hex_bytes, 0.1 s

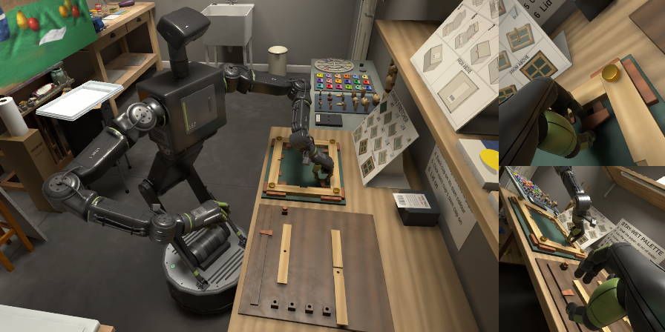R -121 774 717, 38 86 34, 65 -51 57, 36, tips 15 22 124, 24 72 125, 6 72 125, -10 40 66, -22 39 59. L 280 882 1036, 2 100 5, -100 1 4, 8, tips 15 -30 125, 15 -64 126, 6 -43 69, -10 -41 61, -21 -40 55. Base. Camera 926, -2 61 79, 100 3 0

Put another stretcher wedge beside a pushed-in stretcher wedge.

800800800800800800A118008008008008008008008008008008008008008008008167E38247FD7FD7E5FFF800800800800800800800800800800800800800800800800800800
